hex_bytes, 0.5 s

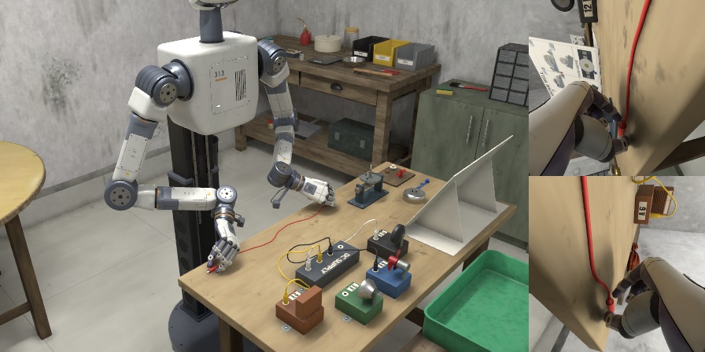R -164 923 1215, -54 62 -57, 70 -5 -71, 12, tips 15 28 124, 15 66 125, 7 44 75, -10 41 66, -21 39 60. L 220 925 1588, 60 61 52, -69 5 73, 12, tips 14 -28 124, 15 -65 126, 7 -44 74, -10 -40 66, -22 -39 59. Base. Camera 937, -1 46 89, 100 2 0

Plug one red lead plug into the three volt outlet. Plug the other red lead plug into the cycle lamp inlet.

81B7FE80A800800800F178028387FD8087BC7FD80080080080080080080080080080D800809800800800F5080F7C080980084B800800800800800800800800800800800800800
